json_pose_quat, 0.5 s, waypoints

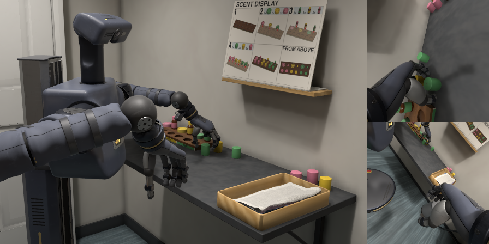R 304 -323 973, 0 0 -100, 39 92 0, 62, tips 15 9 125, 21 85 125, 4 85 126, -13 86 122, -27 88 109. L 379 449 841, 3 24 -97, -99 14 0, 55, tips 15 -12 124, 24 -82 125, 6 -82 125, -10 -40 66, -21 -39 60. Base. Camera 436 -1190 1342, -9 97 -24, 100 9 1
{"right": {"position": [0.304, -0.323, 0.973], "rotation": [0.001, -0.201, -0.980, 0.000], "gripper": 0.062, "thumb": [0.015, 0.009, 0.125], "index": [0.021, 0.085, 0.125], "middle": [0.004, 0.085, 0.126], "ring": [-0.013, 0.086, 0.122], "little": [-0.027, 0.088, 0.109]}, "left": {"position": [0.379, 0.449, 0.841], "rotation": [0.093, -0.651, 0.749, 0.080], "gripper": 0.055, "thumb": [0.015, -0.012, 0.124], "index": [0.024, -0.082, 0.125], "middle": [0.006, -0.082, 0.125], "ring": [-0.010, -0.040, 0.066], "little": [-0.021, -0.039, 0.060]}, "base": [0.000, 0.000, 0.000]}

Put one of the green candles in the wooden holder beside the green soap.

{"right": {"position": [0.304, -0.324, 0.973], "rotation": [0.001, -0.200, -0.980, -0.001], "thumb": [0.015, 0.010, 0.125], "index": [0.021, 0.086, 0.125], "middle": [0.004, 0.086, 0.126]}, "left": {"position": [0.379, 0.448, 0.839], "rotation": [0.094, -0.651, 0.749, 0.078], "gripper": 0.048, "thumb": [0.015, -0.017, 0.124], "index": [0.024, -0.078, 0.125], "middle": [0.006, -0.078, 0.125]}}
